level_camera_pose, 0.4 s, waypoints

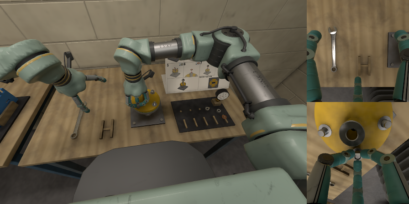R -70 431 332, 0 100 0, 27 0 -96, 14, tips 0 -15 146, 13 7 146, -13 7 146. L -276 360 341, -7 88 47, 80 -23 55, 142, tips 0 82 147, 71 -41 147, -71 -41 147. Base. Head -8 52. Camera 1389, 0 79 62, 100 0 0
R483608333500600500527500404014t500500500i500500500m500500500 L431590335493588547580477555142t500500500i500500500m500500500 B500500500 E500500

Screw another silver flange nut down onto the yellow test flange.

R483608333500600500527500404000t500510495i487492493m512493493 L431590335493588547580476555142m501500500
